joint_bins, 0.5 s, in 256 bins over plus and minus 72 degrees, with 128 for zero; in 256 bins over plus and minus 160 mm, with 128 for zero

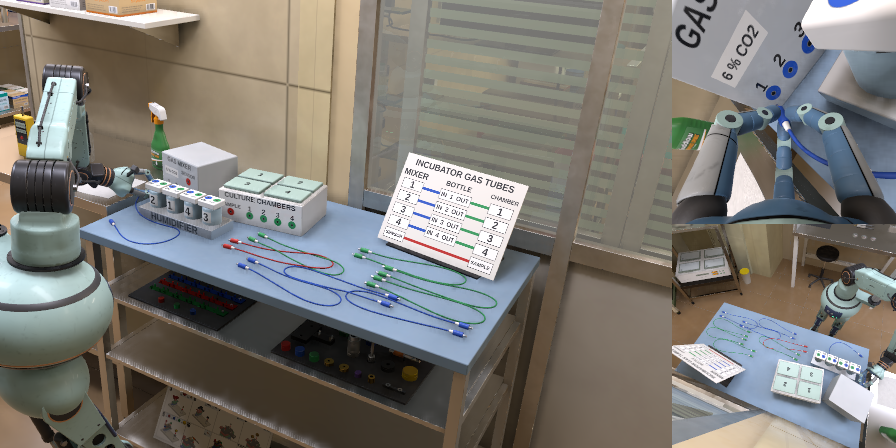R joints -55 59 93 79 -61 139, 503 396 39, 89 -18 -43, -45 -14 -88, 7, tips 0 -13 145, 9 5 145, -10 6 146. Torso joints 314. Base. Camera -603 -1427 897, 67 62 -42, 69 -72 5

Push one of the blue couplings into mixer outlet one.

129 128 127 127 129 128 17 128 128 128 128 128 128 128 128 127 128 128 128 128
